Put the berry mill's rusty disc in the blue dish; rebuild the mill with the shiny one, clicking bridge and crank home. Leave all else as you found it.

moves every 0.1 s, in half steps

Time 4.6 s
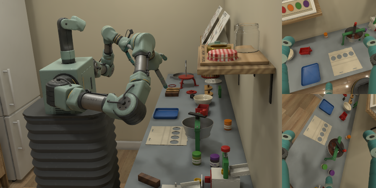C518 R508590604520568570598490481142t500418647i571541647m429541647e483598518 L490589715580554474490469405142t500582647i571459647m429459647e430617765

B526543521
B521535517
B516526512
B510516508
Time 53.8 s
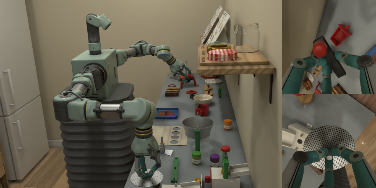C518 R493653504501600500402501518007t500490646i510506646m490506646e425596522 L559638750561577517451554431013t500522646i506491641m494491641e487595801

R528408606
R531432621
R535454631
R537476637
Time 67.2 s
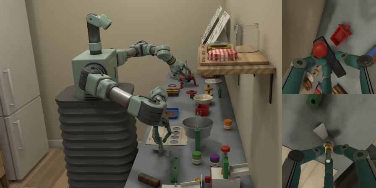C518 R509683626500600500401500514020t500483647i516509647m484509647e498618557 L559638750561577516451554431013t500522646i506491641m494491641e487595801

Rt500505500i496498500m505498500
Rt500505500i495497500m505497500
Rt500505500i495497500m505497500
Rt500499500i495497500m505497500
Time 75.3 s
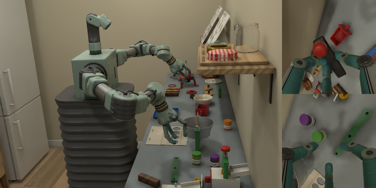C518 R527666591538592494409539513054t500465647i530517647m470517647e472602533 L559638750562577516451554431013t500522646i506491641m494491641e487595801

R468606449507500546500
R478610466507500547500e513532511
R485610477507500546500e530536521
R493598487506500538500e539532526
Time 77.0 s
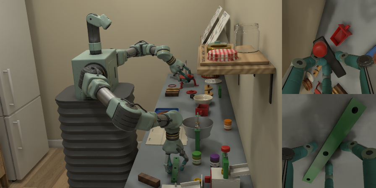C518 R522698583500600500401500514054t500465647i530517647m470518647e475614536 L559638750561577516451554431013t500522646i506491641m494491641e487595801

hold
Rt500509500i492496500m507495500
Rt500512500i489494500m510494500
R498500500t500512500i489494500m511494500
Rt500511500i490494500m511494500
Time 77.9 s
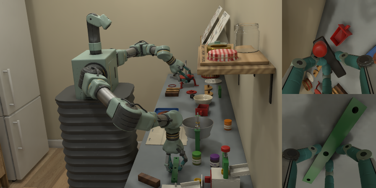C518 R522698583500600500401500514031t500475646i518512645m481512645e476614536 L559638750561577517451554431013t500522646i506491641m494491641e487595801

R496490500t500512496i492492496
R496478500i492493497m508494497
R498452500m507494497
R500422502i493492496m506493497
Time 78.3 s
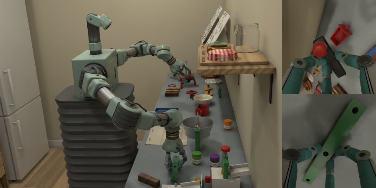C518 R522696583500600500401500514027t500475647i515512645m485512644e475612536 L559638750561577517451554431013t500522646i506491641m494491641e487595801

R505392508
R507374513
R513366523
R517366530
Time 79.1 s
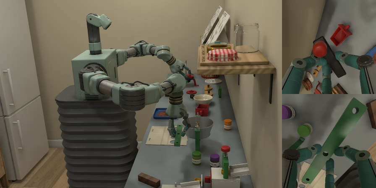C518 R529657593500600500401500515026t500475647i514512644m485511644e483594539 L559638750561577517451554431013t500522646i506491641m494491641e487595801

R561426598i496491497m504492497
R566444605
R569460611
R569470613
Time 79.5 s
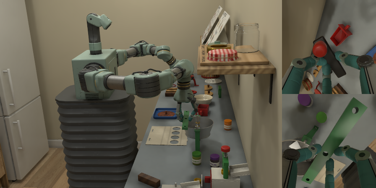C518 R540647610499600500401499515026t500474647i515511644m485511644e498587553 L559638750561577517451554431013t500522646i506491641m494491641e487595801

R571476615500502498500
R571482613t500513495i497490497m503492498
R564496602
R549514583
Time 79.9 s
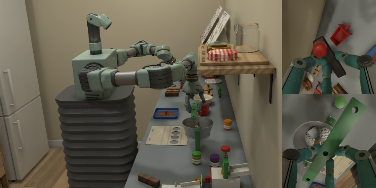C518 R552644629499600499401499516026t500474647i515511644m485511644e511585572 L559638750561577517451554431013t500522646i506491641m494491641e487595801

R532530555
R515538527t500512495i493494496m506494496
R505532508
hold
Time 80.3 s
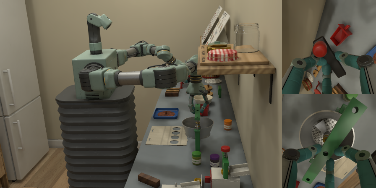C518 R556650636500600499401500516026t500475647i515512644m485511644e515589579 L559638750561577516451554431013t500522646i506491641m494491641e487595801

hold
hold
hold
Ri495492497
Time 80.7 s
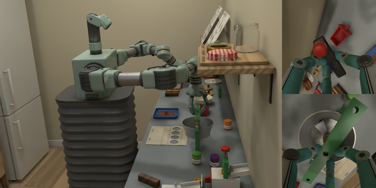C518 R556651636500600499401500516026t500475647i514512644m486512644e515589579 L559638750561577516451554431013t500522646i506491641m494491641e487595801

R496502498499500494500
R496506496499500488500
R496508496
R496508496
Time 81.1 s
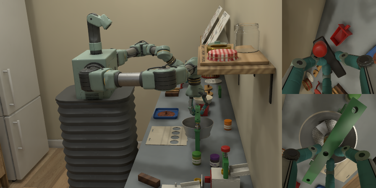C518 R556652636504600499401504516026t500475647i514512644m486512644e514590578 L559638750561577516451554431013t500522646i506491641m494491641e487595801

R496508498
R498510498
R498510498
R498510498
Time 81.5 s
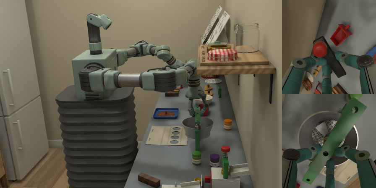C518 R556654636505600499401505516026t500475647i514512644m486512644e514591578 L559638750561577516451554431013t500522646i506491641m494491641e487595801

R498510498
R496510498
R496508498
R496508498
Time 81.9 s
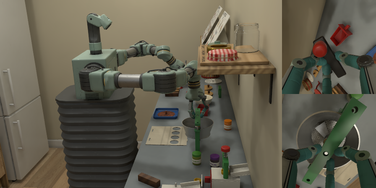C518 R556656636505600499401505516026t500475647i514512644m486512644e514593578 L559638750561577516451554431013t500522646i506491641m494491641e487595801

R496508498
R498510498
R498510498
R498510498
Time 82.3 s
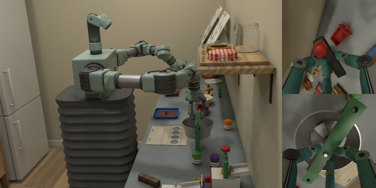C518 R556658636505600499401505516026t500475647i514512644m486512644e514594578 L559638750561577516451554431013t500522646i506491641m494491641e487595801

R498510498
R498510498
R498510498
R498510498
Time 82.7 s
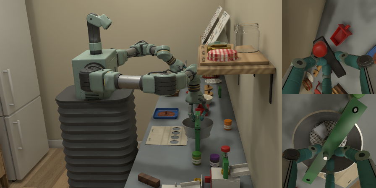C518 R556660636505600499401505516026t500475647i514512644m486512644e514595578 L559638750561577516451554431013t500522646i506491641m494491641e487595801

R496510498
R496508498
R496504498
hold
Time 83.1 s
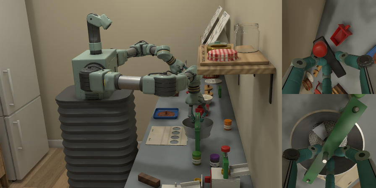C518 R556662636505600499401505516025t500475647i514512644m486512644e514597578 L559638750561577516451554431013t500522646i506491641m494491641e487595801

R498500498
hold
R498500498502498500500
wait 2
R498500498500500500500
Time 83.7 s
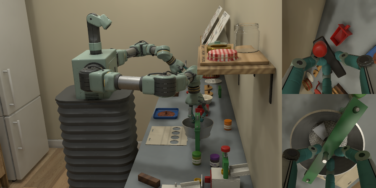C518 R556662636505600499401505515025t500475646i514512644m486512644e514597578 L559638750561577516451554431013t500522646i506491641m494491641e487595801

Rt500520491i484487490m515488491
Rt500531483i473480478m526481479
R498502500t500534480i470478474m529479475
R498506500t500536478i475477476m524478477
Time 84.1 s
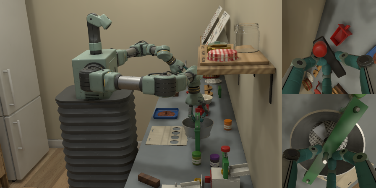C518 R556662636505600499401505515018t500476646i506512641m493512641e514597578 L559638750561577516451554431013t500522646i506491641m494491641e487595801

R498510498i479477479m522478479
R498514498t500535479m521477479
R498520498i480476479
R498524498
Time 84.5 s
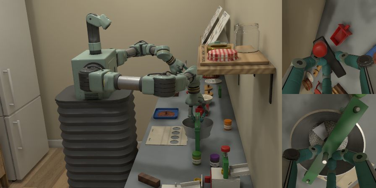C518 R556662636506600499401506515018t500476646i506512641m493512641e514597578 L559638750562577516451554431013t500522646i506491641m494491641e487595801

R498528498i476478476m524479477
R498534498
R498536498
R500498498500500500500i477478478
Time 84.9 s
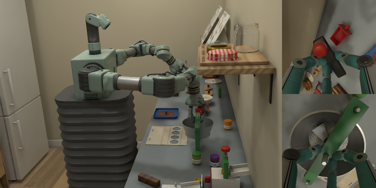C518 R556663636506600499401506515018t500476646i506512640m495512640e514598578 L559637750562577516451554431013t500522646i506491641m494491641e487595801

R498498500
hold
hold
hold
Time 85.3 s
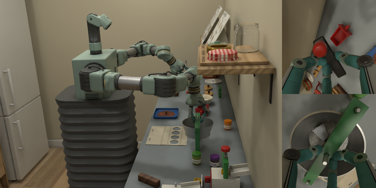C518 R556663636506600499401506516018t500477645i506513641m495513641e514597578 L560638750561577516451554431013t500522646i506491641m494491641e487595801

hold
R496494500
R496490500t500533481i476477476
hold
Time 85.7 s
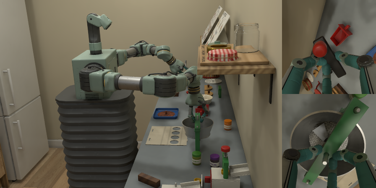C518 R556663636506600499401506516018t500477645i506513641m495513641e514597578 L559638750561577516451554431013t500522646i506491641m494491641e487595801

hold
R496490500
hold
hold
R496496498
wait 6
Ri477477476m521478477 Li476520476m523520477
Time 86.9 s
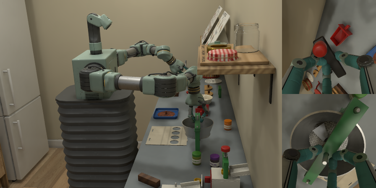C518 R556662636506600499401506515018t500477646i506513641m495513641e514597577 L559638750561577516451554431013t500522646i506491641m494491641e487595801

Ri478477475m520478478 Li477520476m522520477
Lt500467480
Li478520477
Ri479477475m519478478 Lm521520477
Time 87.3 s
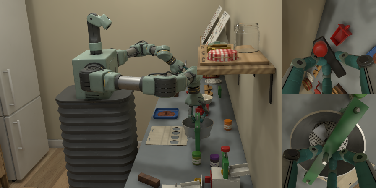C518 R556663636506600499401506515018t500477646i506512641m495512641e514597577 L559638750561577516451554431013t500522646i506491641m494491641e487595801

Rt500528486i482483481m516484483 L496496496m522520477
Rt500511496i495492494m504492495 L494496487500500502500
Rt500499500i504500500m496500500 L491496471498500504500t500466479m522519478
R496484498t500498500i506501501m494501501 L485496439495500511500
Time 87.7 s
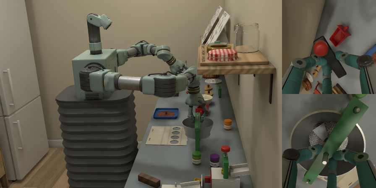C518 R556662636506600499401506515021t500475646i507513641m493513641e514597577 L559638748560578516450553431012t500522646i506491641m495491640e488595800

R496468498t500500499i504500501m496500501 L480498408494500515500i477519477
R498450496500500498500t500500499i503501500m497501500 L475498382492500521500
R494436487497500494500t500495499i507503501m493503501 L473498366492498523500
R490434461494500485500t500485501i519507504m481507504 L475498360491498525500
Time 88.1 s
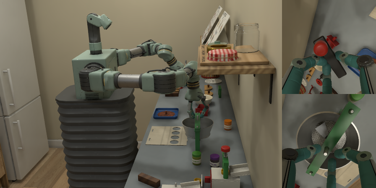C518 R556655635508600498402508515029t500472645i514515642m487515642e514593577 L555638729551585513445543428012t500522646i506491641m495491640e502593790

R484434429493500475500t500477501i528510505m472510505 L476496358490498523500
R477444402492498467500t500474501i531512504m469512504 L478496358490498523500
R473454386490498463500t500483500i523509501m477509502 L480496357490500523500
R472462378490498461500i513506500 L484498357491500525500
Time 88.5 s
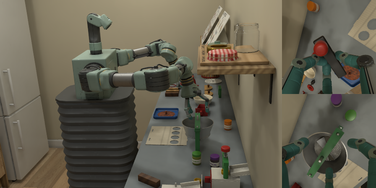C518 R553646619526596494405527514090t500445647i545526647m455526647e506586563 L552638706539592508441532426012t500522646i506491641m495491640e517590772

R472466376490500461500 L488500358489500525500e567512374
R472470374490500461500i502501500 L495500360489498525500e558516373
R472470376490500463500 L501500359489498525500e550516370
R473474384488500465500 L507500360491498525500e542514369
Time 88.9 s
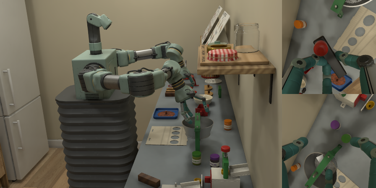C518 R550641598547588489413548511095t500445646i548528647m452527647e491585546 L551639682524597503438518424012t500522646i506491641m495491640e528592752

R474474394490500467500 L513498360490500523500e534518368
R481478418491500473500 L519498361490500523500
R486484443494500481500 L525500362488500523500
R491492471 L529506366490498523500
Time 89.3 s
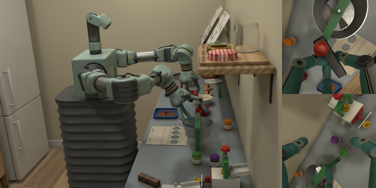C518 R547638584560579485421561509095t500445646i548528647m452527647e476586535 L554639658510599499436505423012t500522646i506491641m495491640e533594729

L530512370490498523500
L526524388490498521500
L520538409492500517500
R498496502 L512544444493500511500
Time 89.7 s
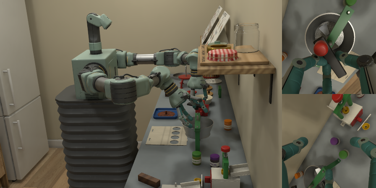C518 R547638583560578485422562509095t500445646i548528647m452527647e474586534 L558643641499600495437495423012t500522646i506491641m495491640e532595709

L505542473
L502528496
L498512504498500500500
hold
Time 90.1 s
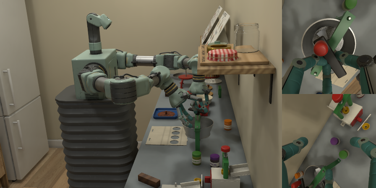C518 R547637584560578484422562509095t500445646i548528647m452527647e474586534 L559649637496600493437492423012t500522646i506491641m495491640e531599705

hold
hold
hold
hold
R498496504
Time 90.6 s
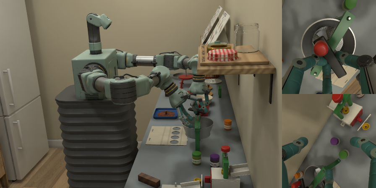C518 R547637583560578485422562509095t500445646i548528647m452527647e474586534 L559649637496600493437492423012t500522646i506491641m495491640e531599705

R499496506 L497498508
Le500510496
L497498508
hold
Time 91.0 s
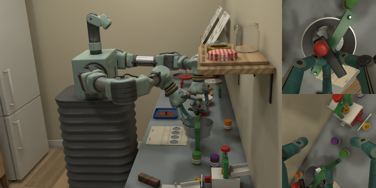C518 R547637584560578484422562509095t500445646i548528647m452527647e474586534 L559649638496600493437492423012t500522646i506491641m495491640e531600706

hold
R496496502
hold
L498498502498498500500
L496502504490498505500
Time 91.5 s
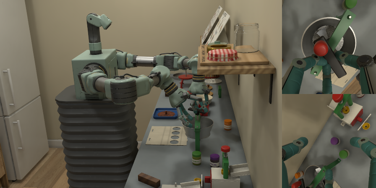C518 R547637584560578485422562509095t500445646i548528647m452527647e474586534 L559649638496600492437491423012t500522646i506491641m495491640e531600706

L496506504487498507500
L496508504
L496510502
L496508500
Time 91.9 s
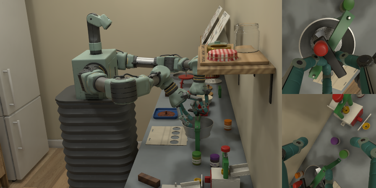C518 R547637584560578484422562509095t500445646i548528647m452527647e474586534 L559651638493599487438485423012t500522646i506491641m495491640e532603708

L496510500
L496510502m523519479
L496510502
L498510504
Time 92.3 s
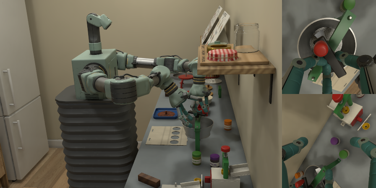C518 R547637584560578485422562509095t500445646i548528647m452527647e474586534 L558653638492599487438485423013t500522646i506491641m495491640e531605708

L498510504
L498510502
L496510502
L496510502
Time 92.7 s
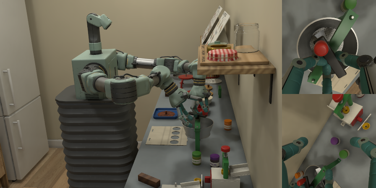C518 R547637584560578484422562509095t500445646i548528647m452527647e474586534 L559655638493599487438485423013t500522646i506491641m495491640e531606708

L496512502
L496518502
L496522502
L496526502
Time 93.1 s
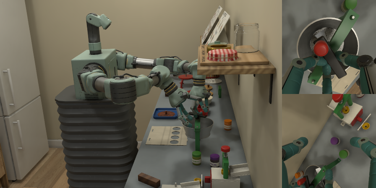C518 R547637584560578484422562509095t500445646i548528647m452527647e474586534 L559655638493599486438485423012t500522646i506491640m495491640e531606708

L496528502
L496532502
L496538502
L498498502500500500500
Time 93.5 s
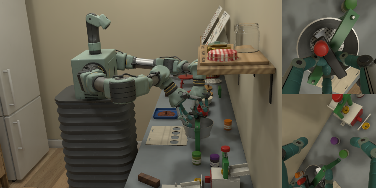C518 R547637584560578484422562509095t500445646i548528647m452527647e474586534 L559656638493599486438485423012t500522646i506491640m495491639e531607708

hold
hold
hold
hold
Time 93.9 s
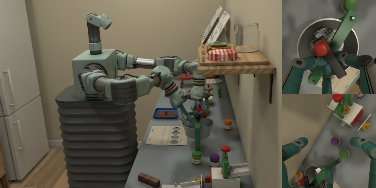C518 R548637584560579485422561509095t500445646i548528647m452527647e474586534 L559655637493599486438485423012t500522646i506491640m495491640e531606709

hold
L494496503
L494490503500500502500
hold
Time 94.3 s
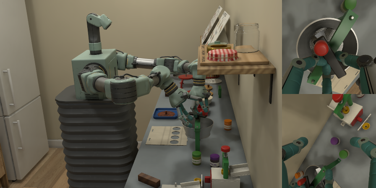C518 R547637584560578485422562509095t500445646i548528647m452527647e474586534 L558655637493599486438485423013t500522646i506491640m495491640e531606709

hold
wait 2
Lt500482491i487511490m513511490
Lt500501500i499500500m501500500
Lt500501500i501499500m499499500
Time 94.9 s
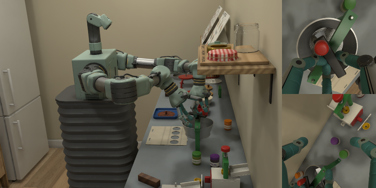C518 R547637584560578484422562509095t500445646i548528647m452527647e474586534 L558654638492599486438484423016t500524647i507490641m494490641e531606709

Lt500502500i502499500m498499500
Lt500502500i502499500m497499500
Lt500504500i508497502m492498502
Lt500505500i513497504m486496504
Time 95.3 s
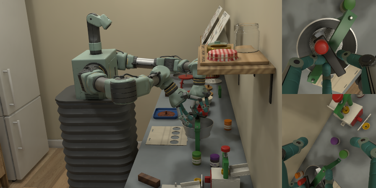C518 R547637584560578484422562509095t500445646i548528647m452527647e474586534 L558654637492599486438484423024t500527647i511488642m489488642e531605709

Lt500502500i513497504m486497505
Li510499503
Lm494500502
L496492504i503500501m497500501
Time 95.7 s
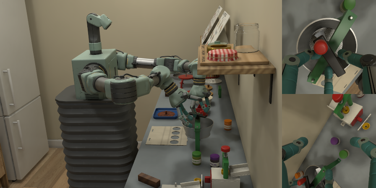C518 R547637584560578484422562509095t500445646i548528647m452527647e474586534 L558654637492599486438484423039t500529647i523486646m477486646e531605709

L496478504
L495458507500500496500t500508500i508495501m492496501
L493440513501500492500t500516500i515491500m485491500
L484432534502500484500t500523500i522488500m478488500
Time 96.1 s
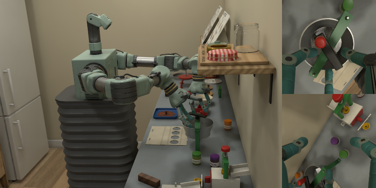C518 R547637584560579485422562509095t500445646i548528647m452527647e474586534 L558648638495599486438486423060t500539647i532481647m468481647e532602710

L471432566501500476500t500522500i521488500m479488500e508472574
L458444597503498470500
L453456620502498464500
L458464629502498464500
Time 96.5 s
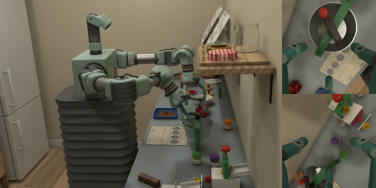C518 R547637584560578485422562509095t500445646i548528647m452527647e474586534 L553639654513598488437499422098t500557647i550471647m451471647e533598725

L466470632502498462500
L480472633502498462500e476486629
Re502504500 L495474633504498461500e466490629
L507474634504498463500
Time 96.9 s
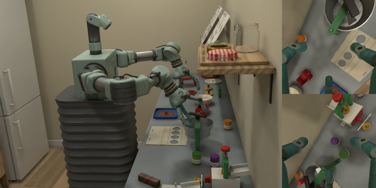C518 R547637584560579485422562509095t500445646i548528647m452527647e474587534 L551634676535593489439513422099t500557647i550471647m450471647e529595748

L517474635504498463500
L524476630502498464500
L528478624502498464500
L528478604503498470500
